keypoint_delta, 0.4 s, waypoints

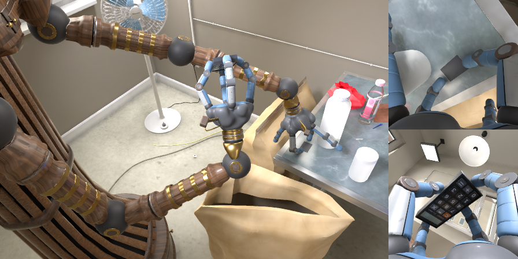R 37 433 697, -5 -79 61, 100 0 7, 55, tips 0 -39 177, 58 1 178, 0 36 179, -96 1 180. L 363 926 815, 33 93 -18, -61 6 -79, 56, tips 0 37 164, 136 0 166, 0 -39 170, -136 0 166. Camera 933, -8 69 72, 99 11 0

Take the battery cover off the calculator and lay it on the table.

R500500500515500501485500499t499527487i454503482m501455472r553503498 L499500499498500495503499502t500500503i503500498m500498503r497500498
